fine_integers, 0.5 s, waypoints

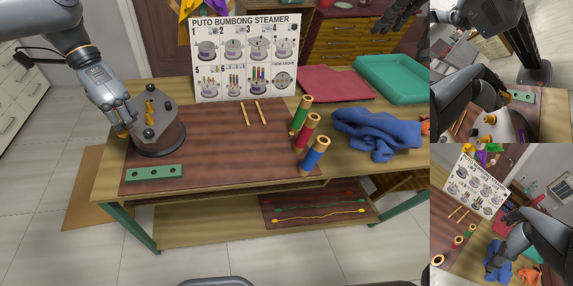R 494 -381 1162, 0 0 -100, 100 0 0, 96, tips 17 -13 122, 29 106 123, 6 107 125, -18 107 121. L 479 205 989, 0 0 -100, 71 70 0, 9, tips 17 -34 123, 25 -60 125, 6 -59 124, -13 -53 121. Camera 126 -5 1326, 64 -4 -77, -6 -100 0
49417,-38141,116209,-22219,-22210,-14,9600,1683,-1268,12194,2906,10595,12350,560,10699,12461,-1797,10678,12108,47882,20535,98861,12082,28981,68,906,1659,-3415,12292,2471,-6041,12485,560,-5901,12413,-1314,-5349,12141

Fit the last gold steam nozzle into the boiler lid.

49458,-38157,116181,-22216,-22207,-10,9600,1682,-1267,12195,2905,10593,12351,560,10697,12462,-1797,10676,12109,60431,18016,103132,7336,30496,41,0,1878,-4741,11871,2374,-5027,12151,560,-5538,12290,-1276,-5433,12139
